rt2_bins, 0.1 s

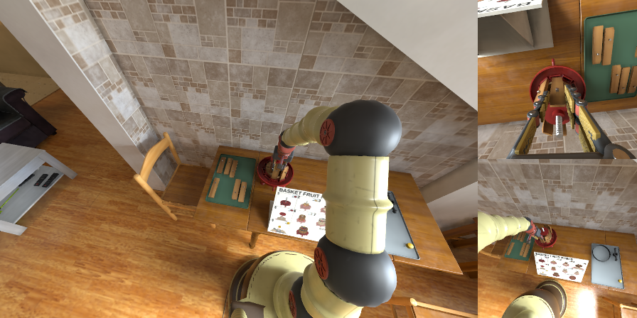R 611 26 977, 17 -2 -99, 19 98 1, 34. Base. Camera 53 198 1749, 61 6 -79, 9 -100 0

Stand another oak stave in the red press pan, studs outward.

0 128 127 128 128 128 132 207 128 128 128
